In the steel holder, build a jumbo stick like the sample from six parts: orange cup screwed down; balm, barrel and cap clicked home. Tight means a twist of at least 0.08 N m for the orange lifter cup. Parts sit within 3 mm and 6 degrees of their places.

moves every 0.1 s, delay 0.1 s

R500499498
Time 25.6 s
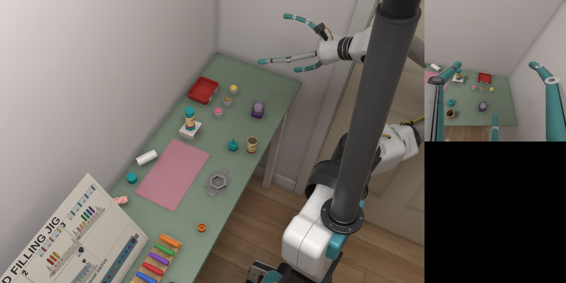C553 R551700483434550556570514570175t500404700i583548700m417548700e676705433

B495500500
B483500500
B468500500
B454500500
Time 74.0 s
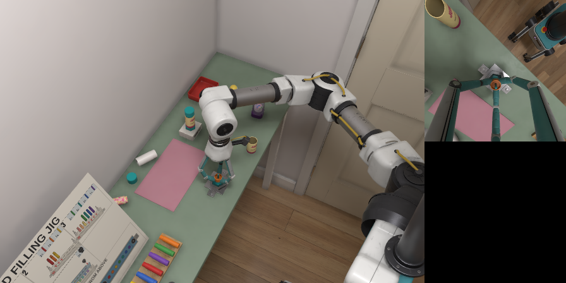C553 R504779420500600500471500404019t500485699i515508699m488510699e583719459

R501500498500524500500t500519493i471488488m523482489
R501499498500524500500m522482489
R500499498500521500500i471490488
R500499499500517500500m521479489
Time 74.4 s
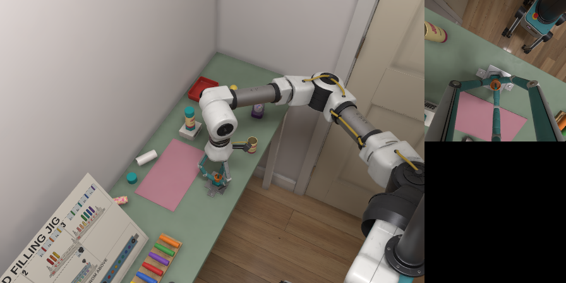C553 R504779420500600500447500415019t500485699i515506699m489511699e583720458

R500499498500512500500
R500499498500510500500i470493489m520477489
R500499498500509500500
R500499499500508500500i470494489m519476489
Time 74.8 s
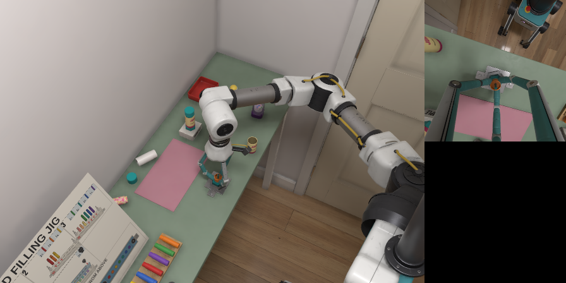C553 R504779420500600500435500424019t500485699i515506699m489511699e583720458

R500499499500507500500
hold
Ri470495488m519475488
hold
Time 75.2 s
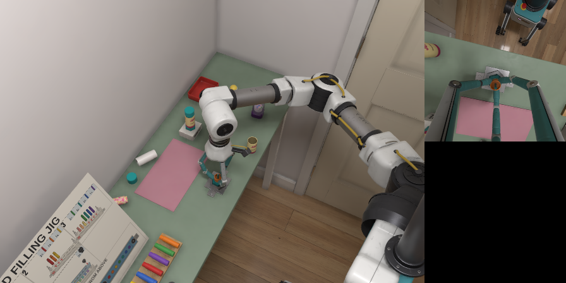C553 R504779420500600500430500428019t500485699i515506699m488510699e583721458

R500499499500500500500
Ri470495488m519474488
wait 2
Rt501519493m518474488
Rt500512496i482496494m513487494
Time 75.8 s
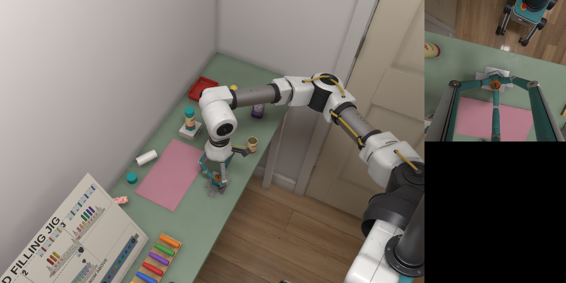C553 R504779420500600499431500428019t500484699i514507698m488509699e583721458

Rt500502499i497499499m502497499
Rt500499500i501500500m502505500
Rt500498500m501504500
Rt500498500i500501500m500503500
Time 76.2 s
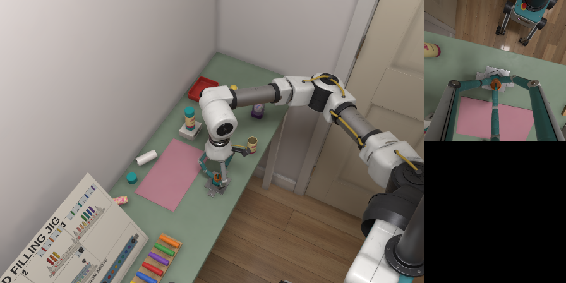C553 R504779420500600500430500428022t500483699i517507699m485509699e583721458

Rt500497500i501502500m499502500
Rt500497500m498502500
Rm498501500
Rt500498500i501501500m498500500
Ri501501500m498499500
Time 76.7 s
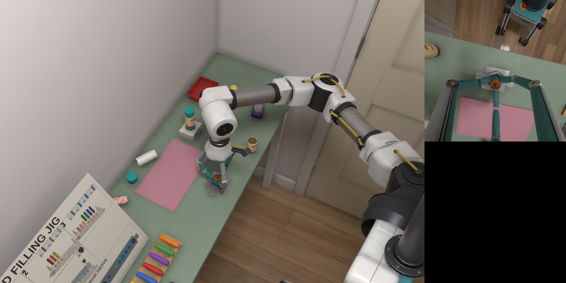C553 R504779420500600499430500428029t500479699i519510699m483512699e583721458

Ri501501500
Rt500499500i500501500
Rt500499501
hold
R500498498t500498500i503502500m497501500
R500486498500498500500t500497500m497502500
R498470498500496501500
R490458496501485503500
R481457493502472505500m499500500
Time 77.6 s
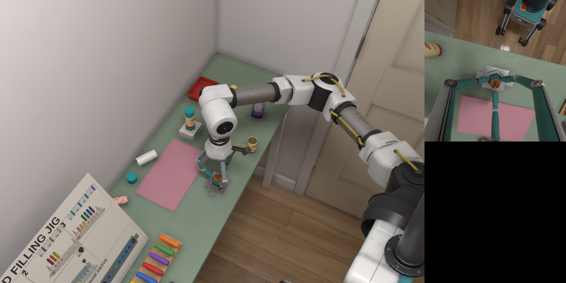C553 R504776420500600499431499427037t500475699i522512699m479513699e583719458

R470464490502461506500
R463473488503456507500
R457482487504454507500
R454487487505454507500
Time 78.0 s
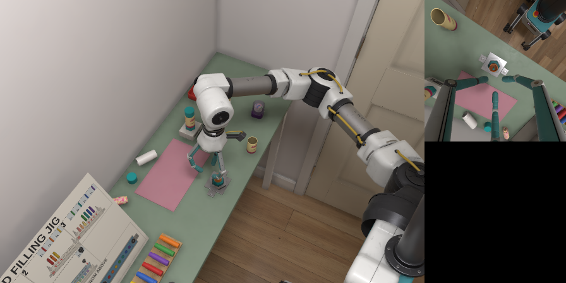C553 R496764418494600500462497408038t500474699i522513699m478513699e577713456

R451491486506454507500
R450495486507454508500
R448497485508454508500
R448499485509454508500
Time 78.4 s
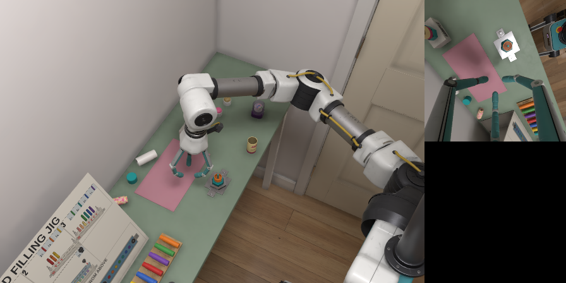C553 R480761414486599500513502401038t500474699i522513699m478513699e567711451

R447501485510454508500
R447504485511454508500
R447506484512454509500
R447508485513455509500
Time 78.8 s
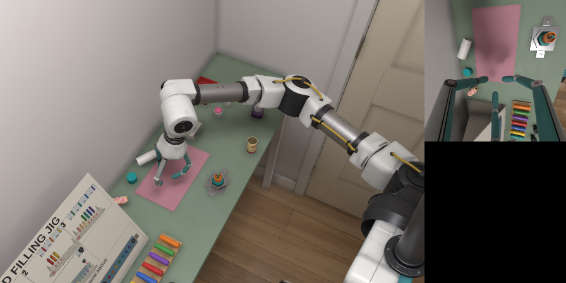C553 R462761409478598500560514421038t500474699i522513699m478513699e557709444

R447511484514455508500
R447513485515456508500
R448517485516456508500
R449520486516456508500
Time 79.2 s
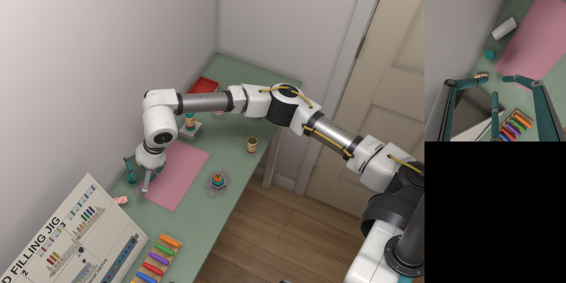C553 R444764405470595501588528463038t500474700i522513699m478513699e548710435

R456522487516461507500
R464522489514467506500
R473519491511474506500
R481516494509481505500
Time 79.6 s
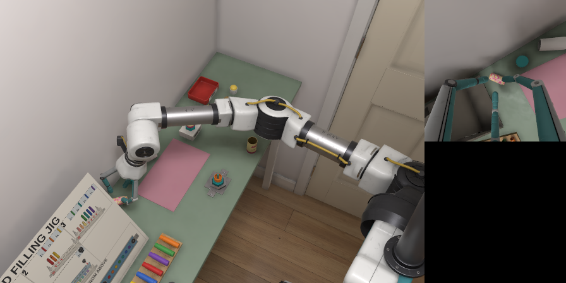C553 R428771400462593501592537510038t500474700i522513699m478513699e541712425

R489510496506488503500
R495505498
hold
hold
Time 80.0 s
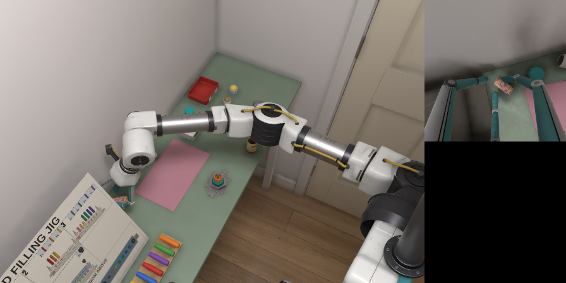C553 R423775399459591502587539529038t500474699i522513699m478513699e539714422

hold
R498510498500500499500
R496520498500501498500
R495524498
R496518499
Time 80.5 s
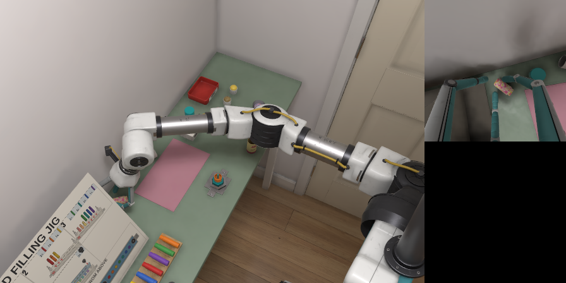C553 R422778399459591501588538529038t500474700i522513699m478513699e538716421

R499510499
hold
hold
hold
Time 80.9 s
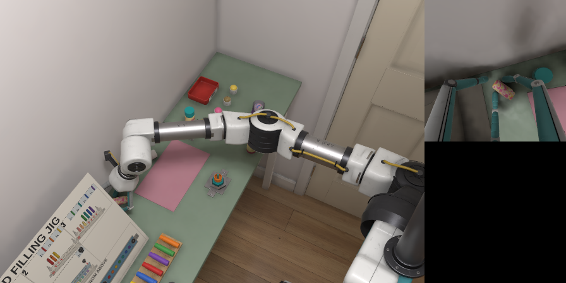C553 R421783399460592502588538529038t500474700i522513699m478513699e537718419

hold
Ri491495498m510495498
Ri489494497m511494497
Ri489494496m511494496
Ri488495496m511494496
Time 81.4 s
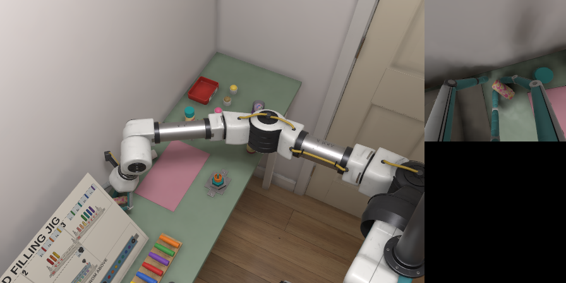C553 R421783399460592502588538529030t500474700i517509698m483509698e537718419

Rm511496497
Ri489498497m511498497
Rm511500497
hold
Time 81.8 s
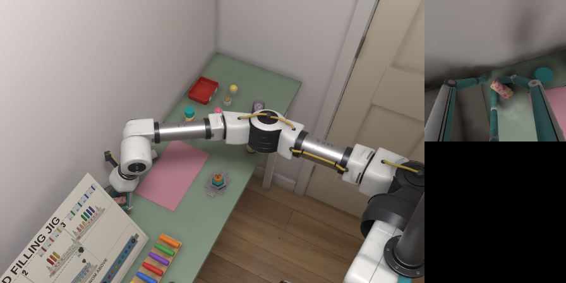C553 R421783399460592502588538529028t500474700i516506697m483506697e537718419

hold
R507488501499499499500
R515479504499497498500
R530476510497494496500
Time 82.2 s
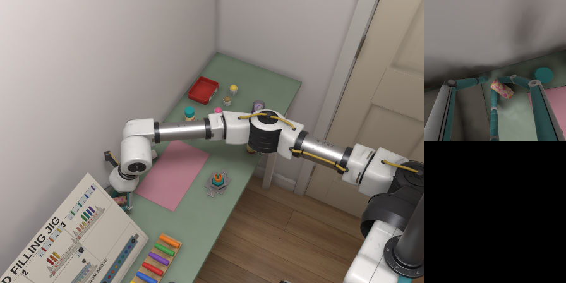C553 R421783399460592502588538529028t500474699i516506697m484506697e537718420

R544482515496492495500
R554491519496491494500
R557497519496491494500
R552502516496492494500
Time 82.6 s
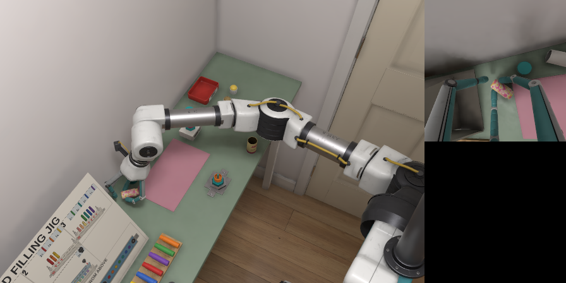C553 R433777403464593496587535534028t500474700i516506697m484506697e545716431

R544506513496493495500
R533507510497495496500
R523506507498496497500
R514504503
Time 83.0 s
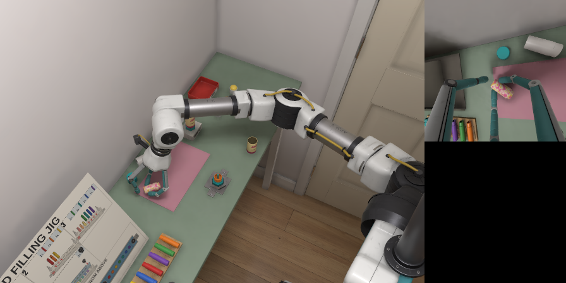C553 R449779408470595489586532540028t500474700i516506697m484507697e556719442

hold
hold
R501499499500500499500
hold
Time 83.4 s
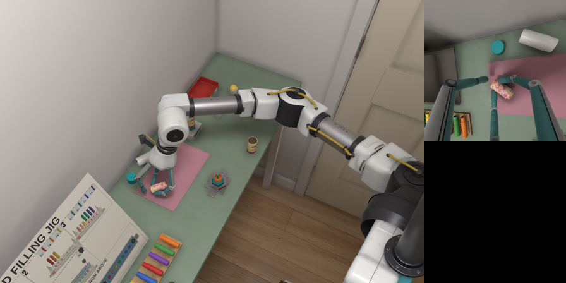C553 R452780409471595488586531541028t500474700i516506697m484507697e558720443

hold
hold
R500502499
R500506499
